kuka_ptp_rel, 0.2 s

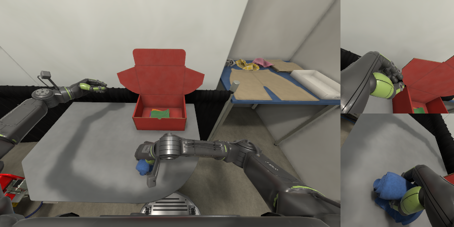R joints 47 14 -78 121 37 -75 24, 284 107 829, 1 0 -100, 33 94 0, 19, tips 15 31 124, 21 64 125, 4 66 126, -13 61 122, -28 62 109. L joints 50 63 -47 69 143 -43 5, 604 350 1011, 18 -95 -27, -98 -19 1, 3, tips 15 -38 124, 21 -57 125, 4 -56 125, -12 -57 121, -28 -59 109. Torso joints 393. Base. Head 0 48. Camera 101 3 1361, 67 0 -74, 0 -100 0

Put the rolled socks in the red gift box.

R: PTP_REL {A1 0.80, A2 -0.35, A3 0.79, A4 0.78, A5 0.99, A6 -1.32, A7 0.41}
R: GRIP(17.2)
L: GRIP(3.7)
